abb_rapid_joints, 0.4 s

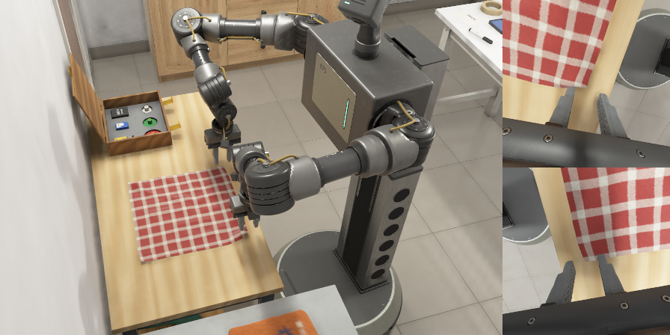R joints 90 35 -116 130 -67 -19 -85, 381 -227 851, 4 3 -100, 100 -5 4, 34. L joints 94 7 -117 115 -62 -10 -81, 409 68 854, 3 -4 -100, -100 9 -4, 34. Torso joints 748. Base. Camera 802 1008 2111, -28 -65 -71, -92 39 1
T_ROB_R: MoveAbsJ [90.1,34.8,-116.4,130.1,-67.3,-19.1,-85.5], vmax, fine, tool0;
T_ROB_R: g_MoveTo 34.0;
T_ROB_L: MoveAbsJ [93.8,7.5,-117.4,114.6,-61.9,-9.8,-80.9], vmax, fine, tool0;
T_ROB_L: g_MoveTo 33.8;
Set_torso [748.5];
Set_base [0.0,0.0,0.0];

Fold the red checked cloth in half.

T_ROB_R: MoveAbsJ [84.2,33.9,-117.5,124.4,-65.1,-23.3,-91.9], vmax, fine, tool0;
T_ROB_L: MoveAbsJ [88.4,3.8,-119.9,106.8,-60.6,-12.0,-85.2], vmax, fine, tool0;
Set_base [0.1,0.0,0.0];
